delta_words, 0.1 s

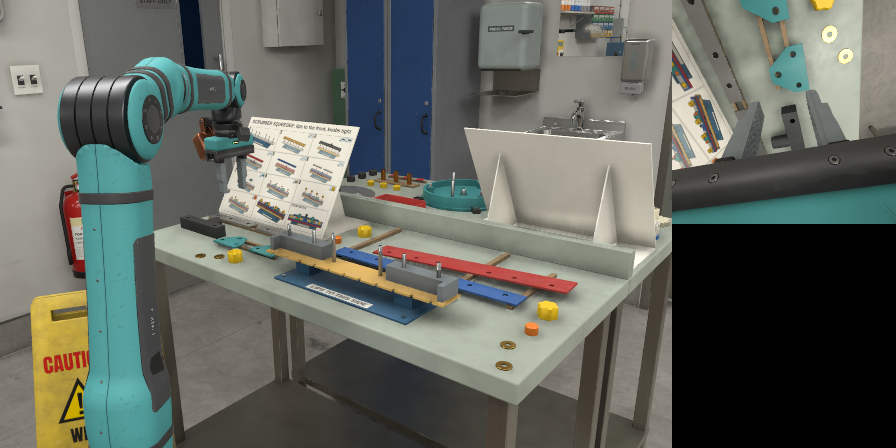R -256 327 1383, 1 100 -1, -67 0 -74, 46. Base. Camera 477, -1 30 96, 100 3 0

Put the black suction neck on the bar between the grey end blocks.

R left 54 down 6 away 57 tipaway 0 B500500500
